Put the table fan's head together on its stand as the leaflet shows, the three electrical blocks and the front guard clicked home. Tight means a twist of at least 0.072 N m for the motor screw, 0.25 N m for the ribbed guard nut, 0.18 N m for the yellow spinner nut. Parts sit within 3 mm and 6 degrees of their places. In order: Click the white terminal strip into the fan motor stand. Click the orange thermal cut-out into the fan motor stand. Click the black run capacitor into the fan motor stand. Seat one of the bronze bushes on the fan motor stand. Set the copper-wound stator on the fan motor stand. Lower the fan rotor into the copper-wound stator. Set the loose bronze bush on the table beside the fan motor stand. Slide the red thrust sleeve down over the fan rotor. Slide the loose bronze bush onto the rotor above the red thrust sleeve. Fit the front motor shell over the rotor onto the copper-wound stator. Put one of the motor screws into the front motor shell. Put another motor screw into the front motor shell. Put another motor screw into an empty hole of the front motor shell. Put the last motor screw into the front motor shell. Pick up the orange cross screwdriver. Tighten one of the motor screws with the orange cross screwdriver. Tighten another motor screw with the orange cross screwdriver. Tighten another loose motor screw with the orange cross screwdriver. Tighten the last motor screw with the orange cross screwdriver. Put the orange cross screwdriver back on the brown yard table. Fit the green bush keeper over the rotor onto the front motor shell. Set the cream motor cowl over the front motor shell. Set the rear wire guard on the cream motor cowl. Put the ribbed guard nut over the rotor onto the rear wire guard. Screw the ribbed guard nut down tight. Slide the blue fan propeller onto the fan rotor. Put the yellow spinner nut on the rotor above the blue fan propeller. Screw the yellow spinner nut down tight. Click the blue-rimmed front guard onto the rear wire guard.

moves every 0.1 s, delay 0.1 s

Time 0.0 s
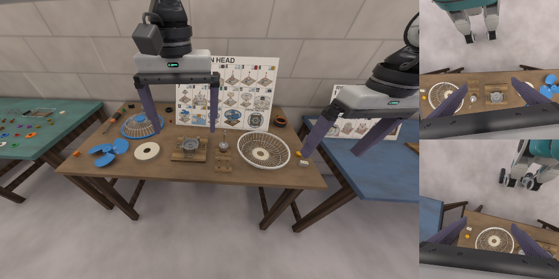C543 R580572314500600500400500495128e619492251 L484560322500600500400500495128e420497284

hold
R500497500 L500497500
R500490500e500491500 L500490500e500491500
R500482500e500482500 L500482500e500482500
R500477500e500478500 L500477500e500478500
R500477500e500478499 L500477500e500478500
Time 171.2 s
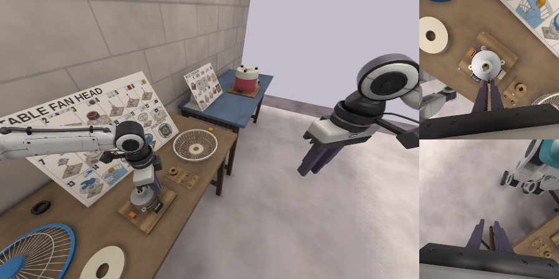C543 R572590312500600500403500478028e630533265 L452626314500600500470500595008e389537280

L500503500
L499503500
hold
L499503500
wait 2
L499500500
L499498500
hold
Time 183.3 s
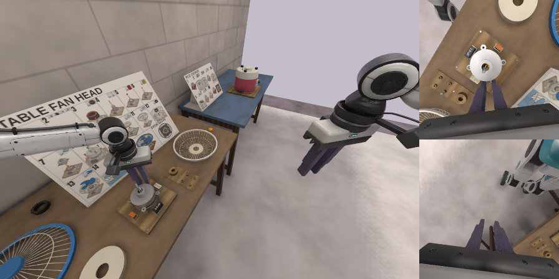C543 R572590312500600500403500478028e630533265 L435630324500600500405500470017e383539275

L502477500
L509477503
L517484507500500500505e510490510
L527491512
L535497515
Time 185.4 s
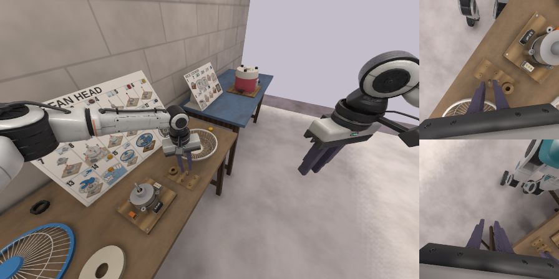C543 R572589312500600500403500478028e630533265 L475630341500600500405500470022e418541297

L499520499
L499521499
L500515500
L500508500
L500503500
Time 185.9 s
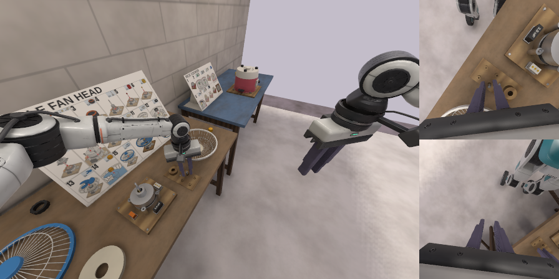C543 R572589312500600500403500478028e630533266 L475638340500600500405500470022e419546297

hold
L500500500500499500478
hold
hold
hold
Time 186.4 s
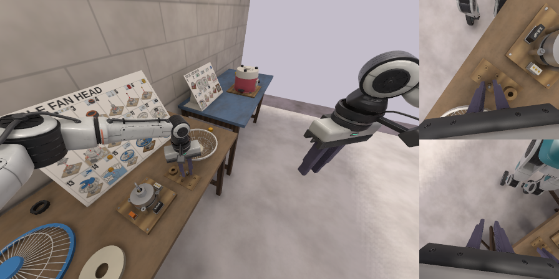C543 R572589312500600500403500478028e630533265 L474639340500600500405500469022e419546297

hold
hold
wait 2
L500484501
L500467501
L500455500e493474499
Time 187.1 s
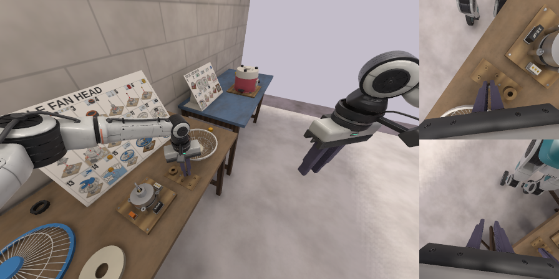C543 R572589312500600500403500478028e630533265 L474634341500600500405500469008e417543297

L500451499e495470498
L500455500500500500500
L500466499
L500481500
hold
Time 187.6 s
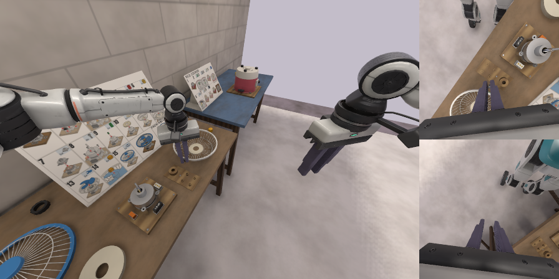C543 R572589312500600500403500478028e630533265 L474613341500600501405500469008e415532296

hold
hold
L500500500
B500500507
B500500520
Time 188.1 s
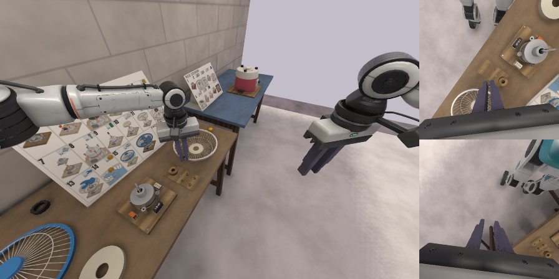C543 R572589312500600500403500478028e630533265 L474612341500600500405500469008e415532296

B500500535
B500500548
R499500501 L499500500 B500500558
R499500501 L499500500 B500500566
L499500500 B500500571
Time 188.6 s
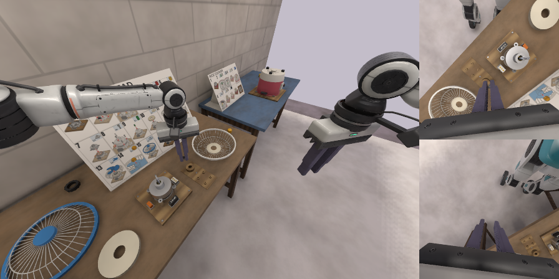C543 R572589312500600500403500478028e631533262 L474612341500600500405500469008e417532298

B500500573
B500500571
B500500566
B500500559
B500500550
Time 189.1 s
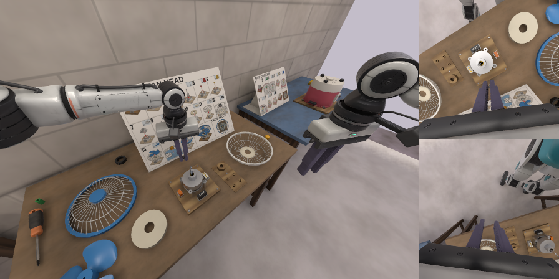C543 R572589312500600500403500478028e630533266 L474612341500600500405500469008e415532296

B500500537
L501500500 B500500523
R501500499 B500500510
L502500500
hold
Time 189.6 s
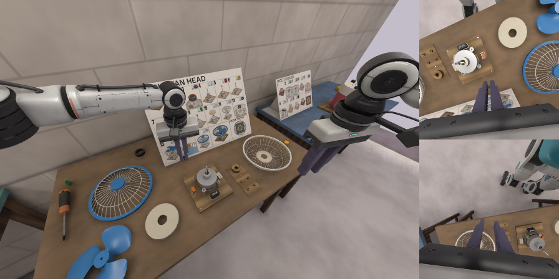C543 R572589312500600500403500478028e630533266 L474612341500600500405500469008e415532296

hold
R500500500
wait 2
L502492498500503500500
L504485494500505500500
L509488487500508500500
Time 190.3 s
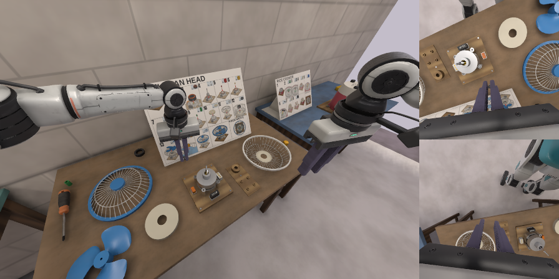C543 R572589312500600500403500478028e630533265 L475611340500600500404500471008e415532296

L514496480500510500500
L520505474500513500500
L523511470499516500500
L524515468499517500500e511504504
L523517469500516500500e512504504
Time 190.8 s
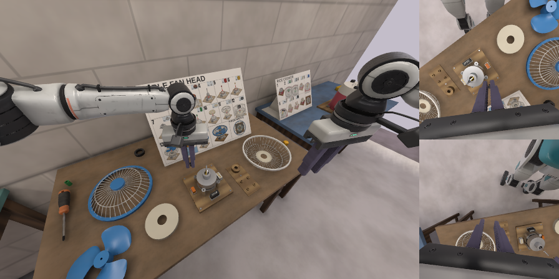C543 R572589312500600500403500478028e630533266 L484610329500600500400500492008e417531296

L520519473500515500500e512506504
L516520478500513500500
L510520486500510499500
L505518492499508499500
L502511497
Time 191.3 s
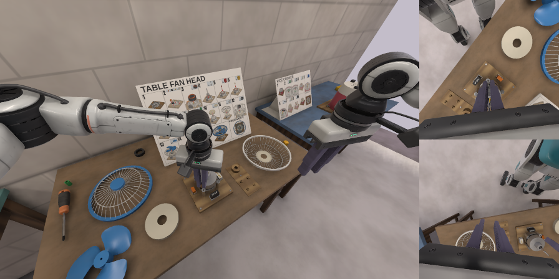C543 R572589312500600500403500478028e630533266 L493620316500600501402500518008e422535298

L501504500500501500500
hold
hold
hold
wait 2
L500505500
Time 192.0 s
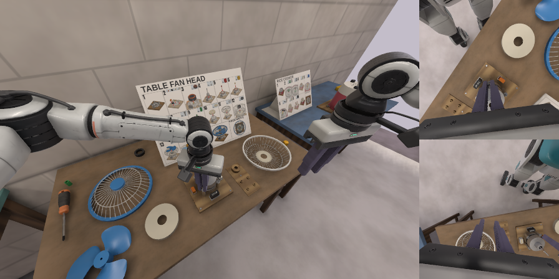C543 R572589312500600500403500478028e630533266 L494623315500600500402500522008e423536298

L500511500
L500512500
L500509500
L500505500
hold
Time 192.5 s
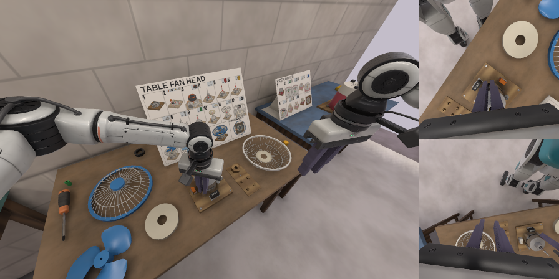C543 R572589312500600500403500478028e630533265 L494628315500600500402500522008e424539299

L500500500
hold
L500500500
L500503500
L500506500
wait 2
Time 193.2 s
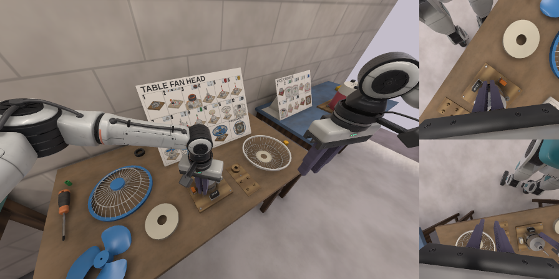C543 R572589312500600500403500478028e630533266 L494629315500600500402500522008e424540299

hold
hold
L500501500500500500510
L500501500500500500509
hold
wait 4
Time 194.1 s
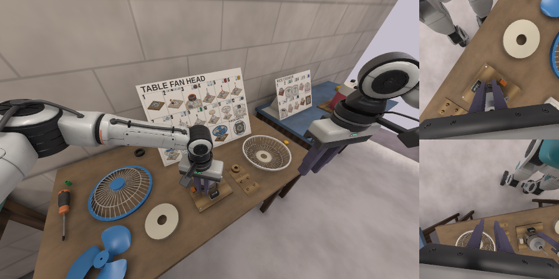C543 R572589312500600500403500478028e630533266 L494629315500600500402500522017e424540299

hold
L499485500
L495472500500498500500
L479473498500495500500e477482493
L463483495500493500527e464485488
L452492495500491500500e456491483
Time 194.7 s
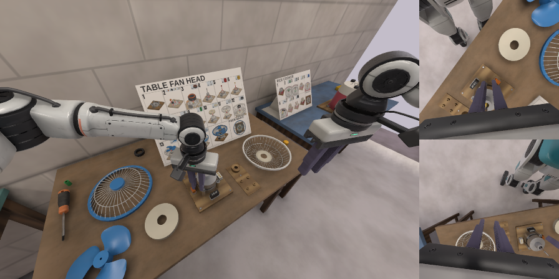C543 R572589312500600500403500478028e630533266 L487619315500600500401500517017e419534297

L448498494500490500500e455495479
L446502494499490501500
L446502494499491501500
L446502494500491500500
L446503494500490500500
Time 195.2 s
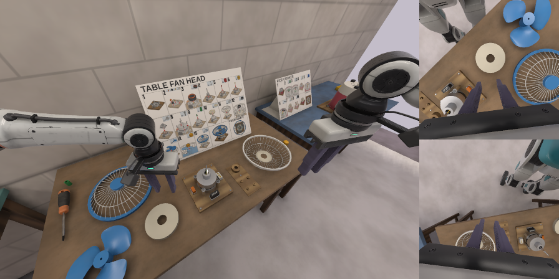C543 R572589312500600500403500478028e630533265 L459619311500600500400500499044e394533284

L446503494499490501500e465500464
L446502494499490501500e470500463
L446502494500490501500e472502460
L446502494500490501500e474505458
L446501494500491501500e479505460
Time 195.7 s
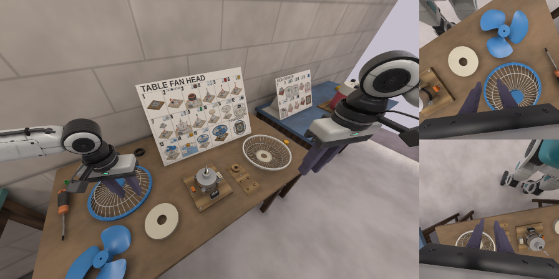C543 R572589312500600500403500478028e630533265 L427620307500600500402501478044e372534258

L446502494500491501500
L446503494500490501500
L446503494499490500500
L446502494499490500500
L446502494500490501500
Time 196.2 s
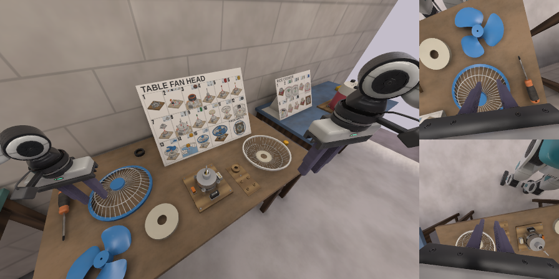C543 R572589312500600500403500478028e630533265 L400622304501600500407501462044e366538241

L446502495500490501500
L446503494500490501500
L448507494500491501500
L453511495500492501500
L468516497500493501500
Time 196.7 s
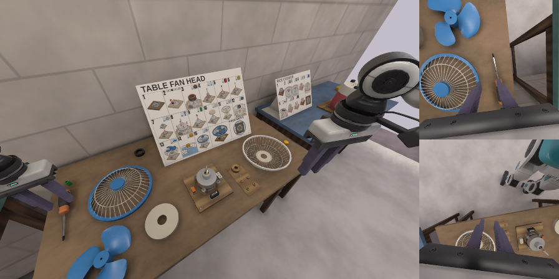C543 R572589312500600500403500478028e630533266 L371624300500600500416500446044e364540228

L483519498500495501500
L494513500
hold
L500500500
hold
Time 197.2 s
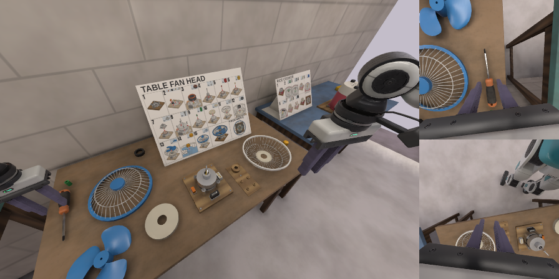C543 R572589312500600500403500478028e630533265 L364630299500600500419500442044e364541228

hold
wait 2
L499509503
L497518505
L498523504
L499522501
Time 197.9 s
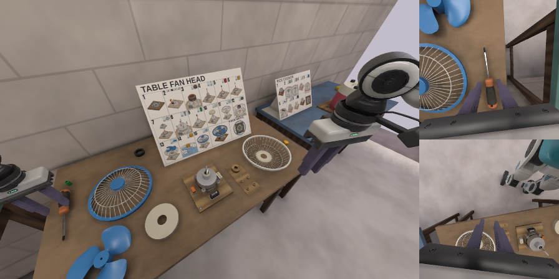C543 R572589312500600500403500478028e630533266 L364634300500600500419500442044e364541230

L500518500501501500500e500500507
L500513500e500499505
L500507501e500499503
hold
hold
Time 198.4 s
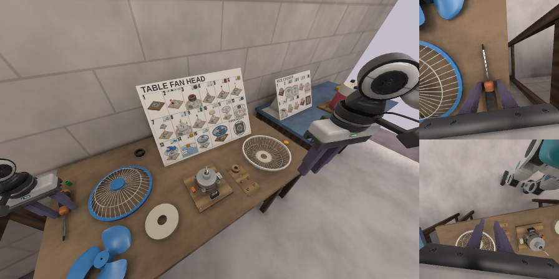C543 R572590312500600500403500478028e630533265 L363643300500600500418500442044e364542233

L500500499500500500460
L500500500500499500460
L500500500500500500460
hold
L500500500500500500462
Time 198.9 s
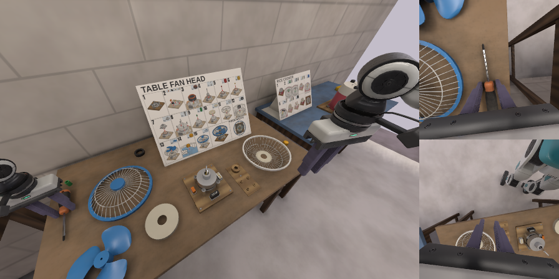C543 R572590312500600500403500478028e630533265 L363643301500600500418500442028e364542233

hold
hold
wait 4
R486494502499501505528 L504486500500504500500
R470488503498502510500 L511472501500510500500
R460483504497503513500 L524467503500517500500
